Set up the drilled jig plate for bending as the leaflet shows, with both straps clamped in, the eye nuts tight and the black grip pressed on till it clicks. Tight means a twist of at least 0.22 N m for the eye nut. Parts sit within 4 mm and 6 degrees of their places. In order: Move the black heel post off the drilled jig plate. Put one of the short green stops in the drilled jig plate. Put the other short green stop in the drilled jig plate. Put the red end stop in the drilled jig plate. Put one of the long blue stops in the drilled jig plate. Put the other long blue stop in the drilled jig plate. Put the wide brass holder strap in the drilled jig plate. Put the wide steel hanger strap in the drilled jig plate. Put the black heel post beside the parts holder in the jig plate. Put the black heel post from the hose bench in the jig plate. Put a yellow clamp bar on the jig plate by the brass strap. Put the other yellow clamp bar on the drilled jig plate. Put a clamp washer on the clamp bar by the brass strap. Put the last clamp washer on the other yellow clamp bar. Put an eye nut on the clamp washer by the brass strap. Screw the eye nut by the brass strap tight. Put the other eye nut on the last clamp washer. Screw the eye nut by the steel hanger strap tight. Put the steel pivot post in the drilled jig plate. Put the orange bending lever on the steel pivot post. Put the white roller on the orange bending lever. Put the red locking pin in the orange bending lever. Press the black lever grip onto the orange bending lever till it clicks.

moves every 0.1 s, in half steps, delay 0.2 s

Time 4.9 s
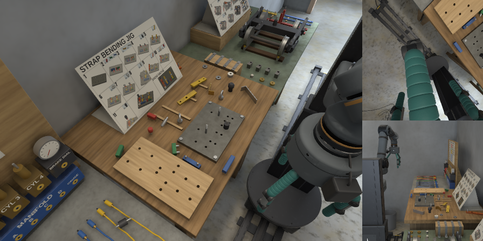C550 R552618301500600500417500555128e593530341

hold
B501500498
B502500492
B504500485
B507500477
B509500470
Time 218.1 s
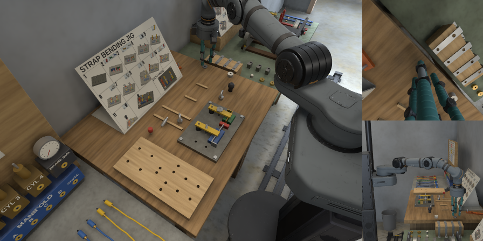C550 R526677496500600500555500583037e548589443

R503530493
R501524497
R500514500
hold
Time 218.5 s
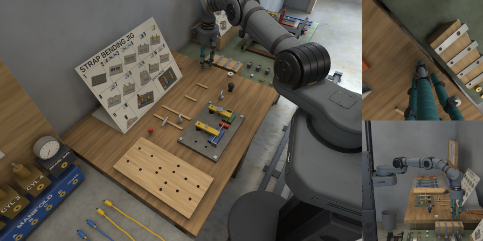C550 R526683495500600500555500583037e547591443

hold
R500502500500498500478
hold
hold
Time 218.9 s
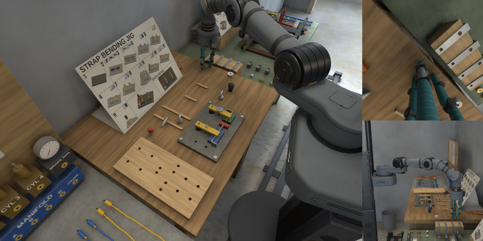C550 R526683495500600500555500584037e547591443

hold
hold
hold
hold
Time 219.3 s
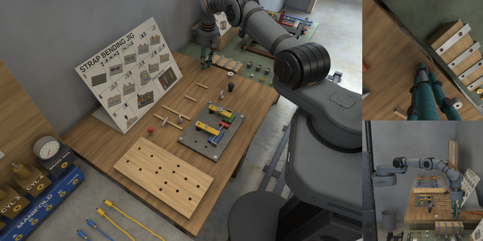C550 R526683495500600500554500584024e547591443

hold
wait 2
R502480499
R501462494
R498460472
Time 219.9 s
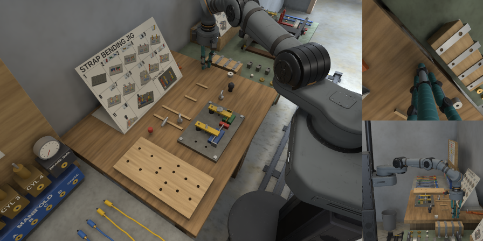C550 R526682495500600500554500584024e547589443

R496470442
R493476412e474420438
R493478391e474420423
R494480382e478426418
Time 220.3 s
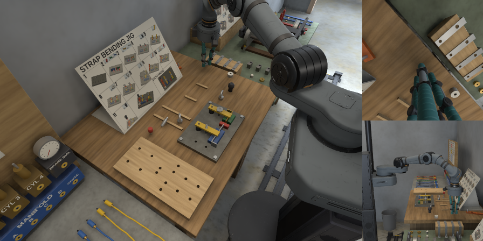C550 R526675484499600501554500584024e544574434

R496482381498502497500
R496482381
R495482380
R493482381
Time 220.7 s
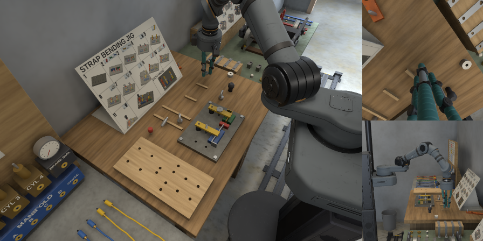C550 R524671461499600502555499584024e540558415

R493482381
R493482381
R493484381
R494484382
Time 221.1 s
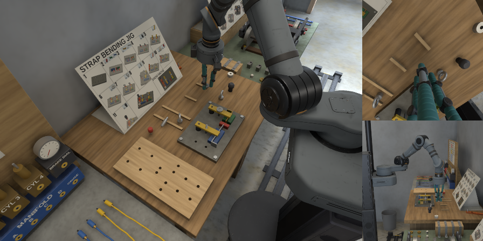C550 R523667435500600501555499584024e538547396

R494482382
R494482385
R493484391
R496486406
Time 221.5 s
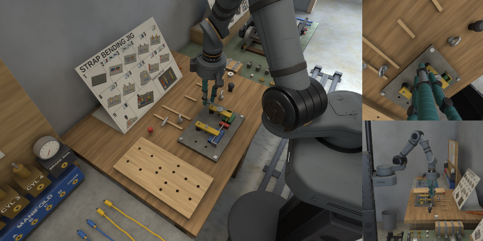C550 R521663405500600501555499584024e538539377

R497492425
R498508451
R499522477
R498522494
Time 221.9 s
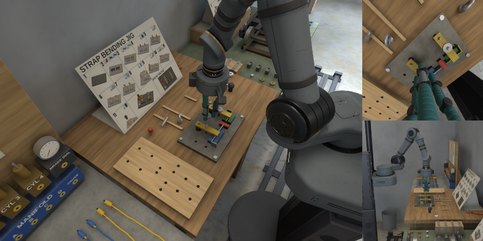C550 R521661389500600501555499584024e537536366

R500514500
R500508500
hold
R500502500
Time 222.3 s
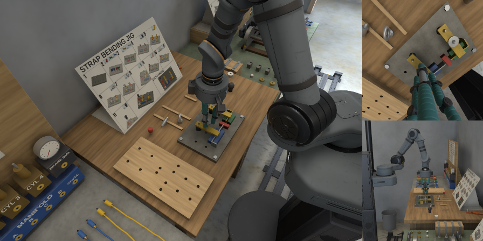C550 R520665387500600500555500584024e535538368

hold
hold
hold
R499500498
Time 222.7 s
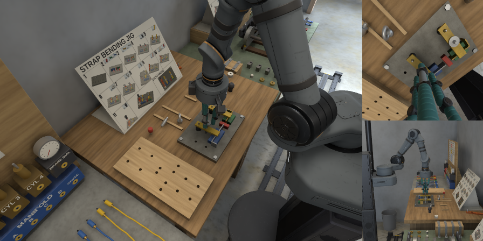C550 R520665387500600500555500584024e535538368

R496500498
R496502498
R499506498
R500510500
R501512502
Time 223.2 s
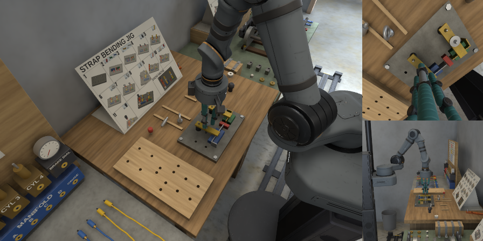C550 R520666387500600500555500584024e535538368

R500512500
R500510500
R500510500
R500510500
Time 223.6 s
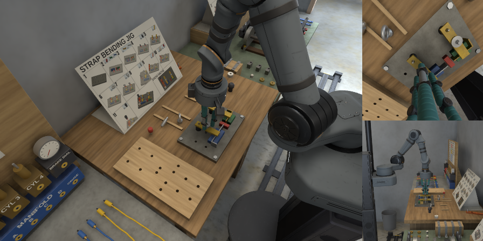C550 R520668387500600500555500583024e533540369

R500510500
R500510500
R500508500
hold
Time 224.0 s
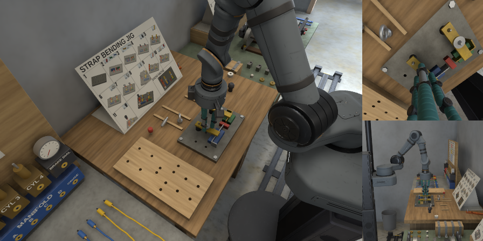C550 R520671387500600500555500584024e532542371

R500500500
hold
hold
hold
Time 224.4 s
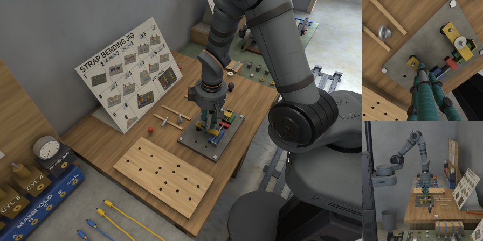C550 R520671387500600500555500584024e532542371

hold
hold
R500500500500500500514
R500500500500500500508
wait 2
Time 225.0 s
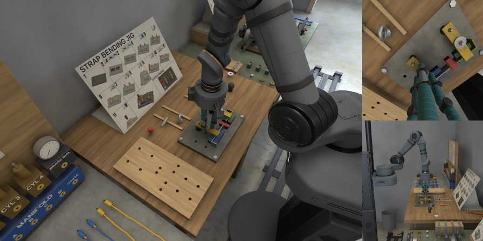C550 R520671387500600500555500584031e532542371

R498494501
R498474501
R495456503499498498500
R479456515499496498503
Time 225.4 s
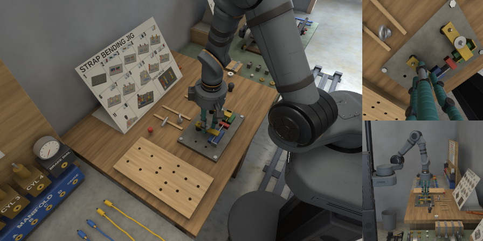C550 R520669387500600500555500583032e533540369

R454468532500492500500
R428490547500488500500
R414506555500486500495
R418510554498488501500
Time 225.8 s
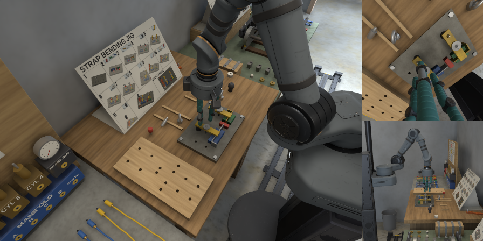C550 R513661392501600500551499586035e532539369

R433508544499490503500
R454510532501492502500
R470512520501494502500
R485514510
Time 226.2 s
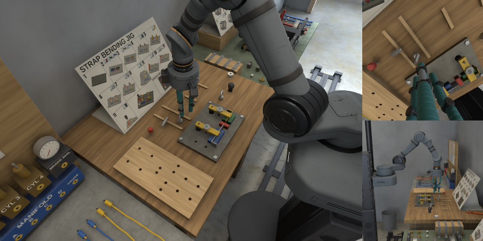C550 R496664403502600500543500590030e523546376

R495514503
R500508500
R501504497
hold
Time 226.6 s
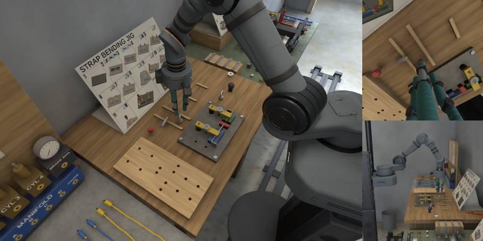C550 R494666404501600500542500591030e521548378

R500500500
hold
hold
R498516501
R497530499500498500500
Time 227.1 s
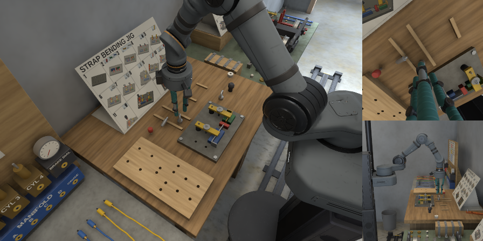C550 R494667404501600500542500591030e521548378

R497536499
R497534499
R500528500
R500522500
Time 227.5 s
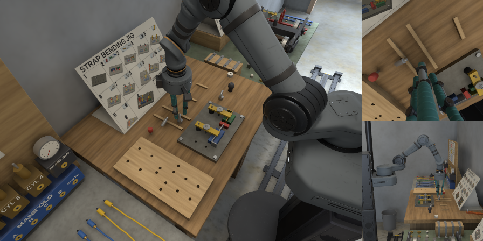C550 R493674404501600500541500591030e518552380

hold
R500502500
hold
R500500500500500500477
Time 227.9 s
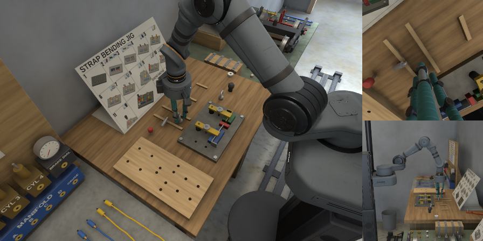C550 R493677404501600500541500591030e517554381

hold
hold
hold
hold
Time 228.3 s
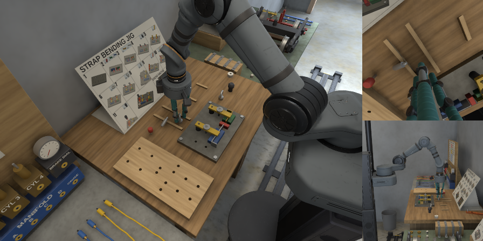C550 R493677404501600500541500591018e517554381

hold
hold
hold
hold
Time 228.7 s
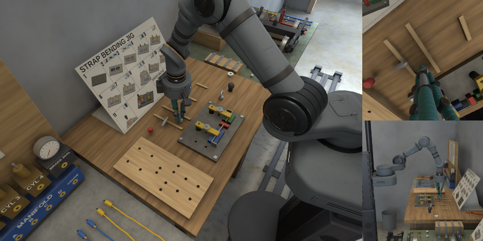C550 R493677404501600500541500591014e517554381

hold
R502482499
R502462499
R503448501
R508448502500498500500
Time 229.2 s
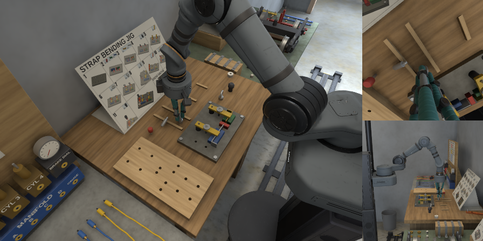C550 R493673404500600500541500591013e519551380

R529454504498496501500
R553460507498494501500
R580466510498490501500
R601470513500486500500
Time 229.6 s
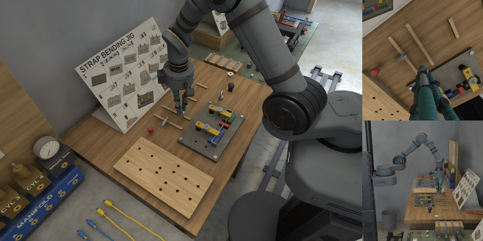C550 R500662405499600500538500592013e526543377

R607474514500486500500
R603476512497486499500
R589478509497488499500
R572486509499490498500
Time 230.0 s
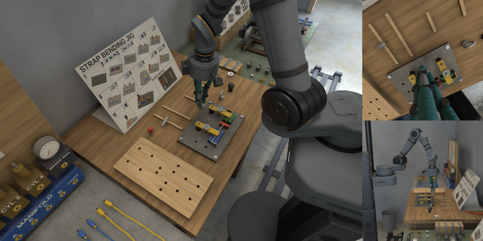C550 R522656408497600500528501596013e541534378

R545504505
R521520502499498498500
R507522503
R503514501e497510502
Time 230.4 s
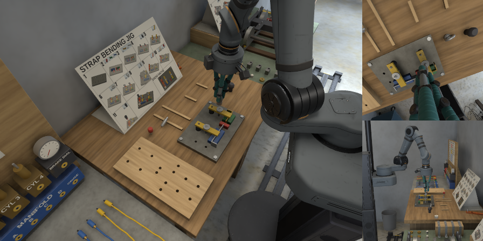C550 R533656409497600499524501597013e547533380

R502508499
hold
R498502501
hold
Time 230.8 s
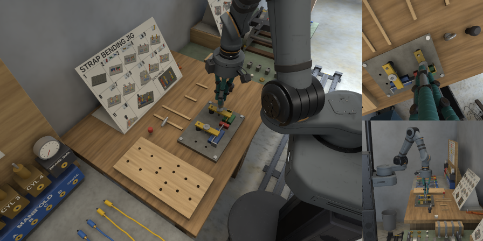C550 R534659409498600499523502597013e546534381

R500500500
hold
hold
hold
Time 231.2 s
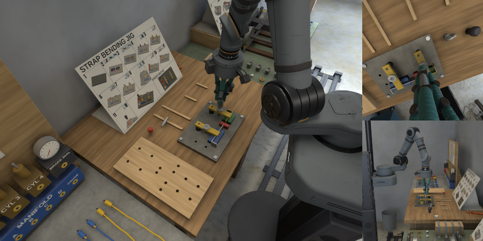C550 R534659409498600499523501597013e546535381

R501500502501500502500
R504500502502500503500
R504502502
R501506502
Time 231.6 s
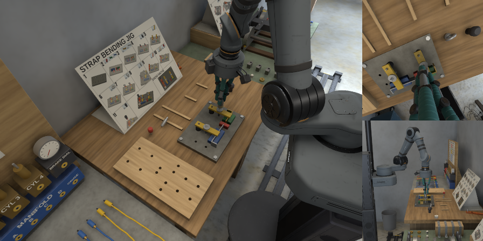C550 R534659409497600500523501597013e547534381

R500510500
R500510500
R500510500
R500500500
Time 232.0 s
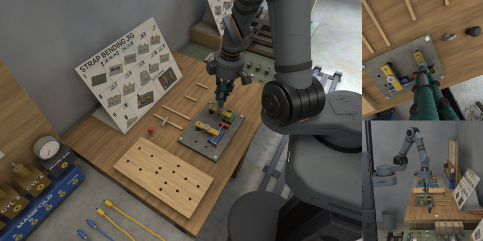C550 R534660409496600500523501597013e547535382

hold
hold
hold
hold
